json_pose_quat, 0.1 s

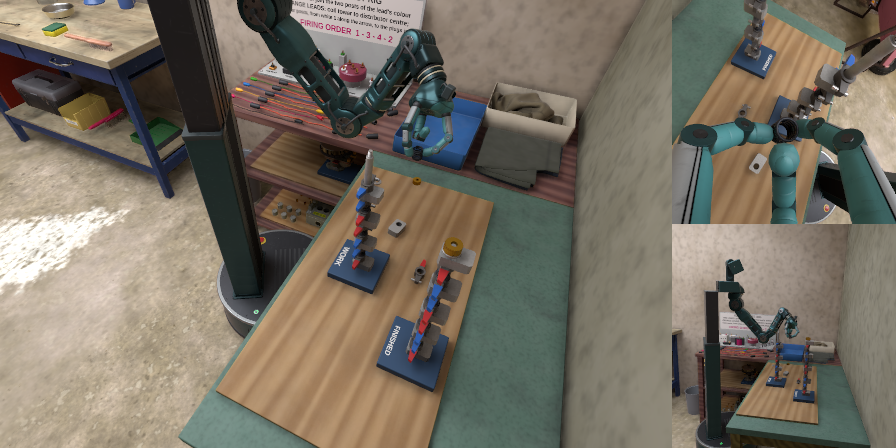R 408 -331 331, -32 -60 -74, -84 54 -8, 24, tips 0 -21 142, 17 10 153, 19 -11 99. Base. Camera 159 -1014 842, 7 68 -73, 100 -9 2
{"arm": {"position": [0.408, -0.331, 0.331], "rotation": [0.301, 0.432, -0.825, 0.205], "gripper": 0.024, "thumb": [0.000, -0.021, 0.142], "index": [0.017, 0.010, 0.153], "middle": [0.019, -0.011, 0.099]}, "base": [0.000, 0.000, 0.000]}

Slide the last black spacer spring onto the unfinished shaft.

{"arm": {"position": [0.373, -0.351, 0.366], "rotation": [0.315, 0.382, -0.849, 0.183], "gripper": 0.010, "thumb": [0.000, -0.018, 0.140], "index": [0.013, 0.007, 0.151], "middle": [0.019, -0.010, 0.099]}}
